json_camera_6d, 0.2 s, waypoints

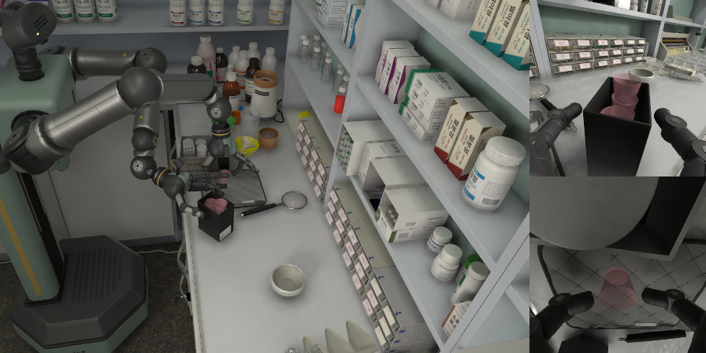R -131 2 1472, 4 89 46, 94 -19 30, 47, tips 0 -33 129, 23 102 129, 0 32 131, -23 103 129. L -157 74 1278, 87 44 -22, -45 55 -70, 82, tips 0 51 145, 23 -102 129, 0 -48 147, -23 -103 129. Camera 992, 7 -76 -65
{"right": {"position": [-0.131, 0.002, 1.472], "rotation": [-0.350, -0.419, 0.838, 0.936, -0.190, 0.296], "gripper": 0.047, "thumb": [0.000, -0.033, 0.129], "index": [0.023, 0.102, 0.129], "middle": [0.000, 0.032, 0.131], "ring": [-0.023, 0.103, 0.129]}, "left": {"position": [-0.157, 0.074, 1.278], "rotation": [0.184, -0.711, -0.679, -0.454, 0.551, -0.700], "gripper": 0.082, "thumb": [0.000, 0.051, 0.145], "index": [0.023, -0.102, 0.129], "middle": [0.000, -0.048, 0.147], "ring": [-0.023, -0.103, 0.129]}}

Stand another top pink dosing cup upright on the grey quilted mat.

{"right": {"position": [-0.130, -0.008, 1.464], "rotation": [-0.350, -0.419, 0.838, 0.936, -0.191, 0.296], "gripper": 0.048, "thumb": [0.000, -0.034, 0.129], "index": [0.023, 0.102, 0.129], "middle": [0.000, 0.032, 0.131], "ring": [-0.023, 0.103, 0.129]}, "left": {"position": [-0.156, 0.082, 1.284], "rotation": [0.194, -0.703, -0.684, -0.454, 0.554, -0.698], "gripper": 0.082, "thumb": [0.000, 0.051, 0.145], "index": [0.023, -0.102, 0.129], "middle": [0.000, -0.048, 0.147], "ring": [-0.023, -0.102, 0.130]}}
